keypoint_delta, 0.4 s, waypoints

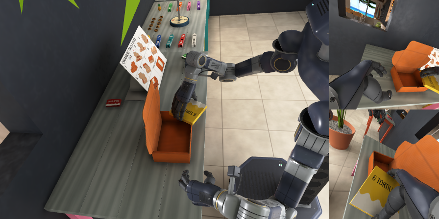R 19 759 747, 0 100 1, -58 1 -81, 96, tips 16 -22 117, 21 118 117, 4 118 118, -13 117 115, -28 110 98. L 23 689 373, -2 57 82, 100 -1 3, 48, tips 14 -15 124, 24 -78 125, 6 -79 125, -10 -41 67, -21 -39 60. Base. Camera 874, -9 70 71, 99 12 0

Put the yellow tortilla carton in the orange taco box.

R441510426456501517540499479t499515505i500490504m500495501r500492503l500501500 L500500500496500500504500500t500499500i500501500m500502500r500500500l501500500 B500500500
